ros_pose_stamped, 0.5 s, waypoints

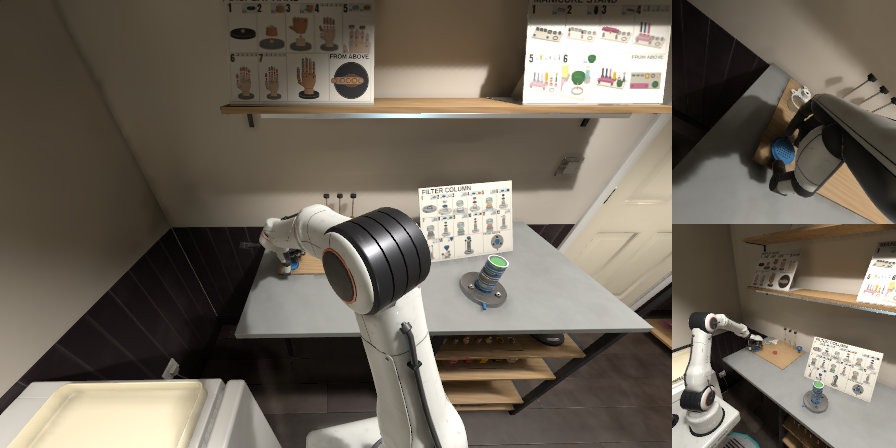R 680 212 919, 3 -1 -100, 98 -18 3, 32, tips 22 29 160, 22 104 162, 9 62 105, -14 57 94, -31 56 84. Base. Camera 29 143 1553, 81 -14 -57, -17 -99 0
pose: {position: {x: 0.6802, y: 0.2125, z: 0.9193}, orientation: {x: 0.768, y: 0.641, z: 0.007, w: 0.012}}
gripper: {position: 0.0323}
thumb: {thumb_x: 0.0219, thumb_y: 0.0292, thumb_z: 0.1601}
index: {index_x: 0.0222, index_y: 0.1039, index_z: 0.1616}
middle: {middle_x: 0.0087, middle_y: 0.0617, middle_z: 0.1052}
ring: {ring_x: -0.0140, ring_y: 0.0571, ring_z: 0.0937}
little: {little_x: -0.0307, little_y: 0.0558, little_z: 0.0842}
base: {forward: 0.0000, left: 0.0000, turn_left: 0.000}

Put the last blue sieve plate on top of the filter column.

pose: {position: {x: 0.6800, y: 0.2126, z: 0.9123}, orientation: {x: 0.768, y: 0.640, z: 0.008, w: 0.012}}
gripper: {position: 0.0281}
thumb: {thumb_x: 0.0232, thumb_y: 0.0327, thumb_z: 0.1548}
index: {index_x: 0.0236, index_y: 0.1000, index_z: 0.1566}
middle: {middle_x: 0.0087, middle_y: 0.0618, middle_z: 0.1053}
ring: {ring_x: -0.0141, ring_y: 0.0573, ring_z: 0.0939}
little: {little_x: -0.0304, little_y: 0.0557, little_z: 0.0846}
base: {forward: 0.0000, left: 0.0001, turn_left: 0.000}
